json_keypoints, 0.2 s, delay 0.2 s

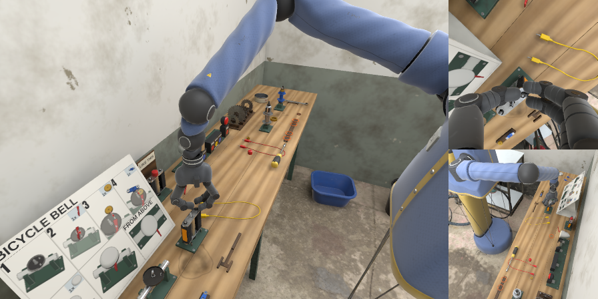R 701 98 114, 0 0 -100, -70 -72 0, 5, tips 0 -15 159, 15 9 158, -15 16 161. Base. Camera 333 610 736, 39 -75 -54, -88 -47 2
{"arm": {"points": [701.2, 98.0, 233.8, 709.4, 107.3, 113.8, 692.0, 89.4, 113.9], "thumb": [0.0, -15.4, 159.1], "index": [15.2, 8.6, 157.9], "middle": [-15.2, 15.5, 160.9]}, "base": [0.0, 0.0, 0.000]}

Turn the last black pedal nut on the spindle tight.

{"arm": {"points": [701.3, 98.2, 234.4, 707.5, 106.4, 114.5, 694.7, 91.1, 114.4], "thumb": [0.0, -10.0, 157.4], "index": [15.2, 7.9, 159.9], "middle": [-15.2, 10.0, 160.0]}}
